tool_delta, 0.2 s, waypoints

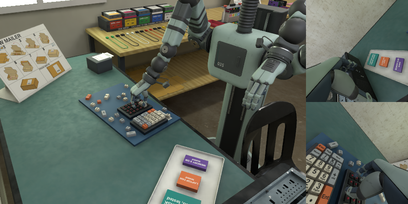R -53 615 918, -1 100 1, -93 0 -37, 17, tips 13 18 105, 13 60 106, 6 37 62, -8 34 55. L 300 377 609, 0 100 0, 74 0 67, 81, tips 13 10 103, 18 -89 104, 3 -89 105, -11 -90 102. Base. Camera 686, 1 55 84, 100 -2 0

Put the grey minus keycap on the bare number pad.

R536538498500500544499t500500500i500500500m500500500r500500500 L500499500500500500500 B500500500
